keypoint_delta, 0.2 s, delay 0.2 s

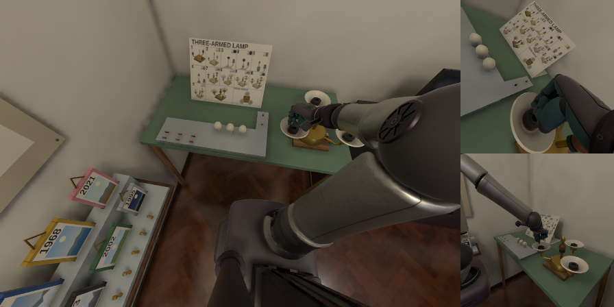R 258 504 442, -8 98 19, -38 -20 90, 0, tips 21 44 81, 18 48 124, 6 43 74, -10 40 66, -22 38 60. Base. Camera 1427, 0 87 50, 100 0 0

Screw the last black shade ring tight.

R512487513522502455520510455t500500500i500501500m500500500r500500500l500500501 B500500500
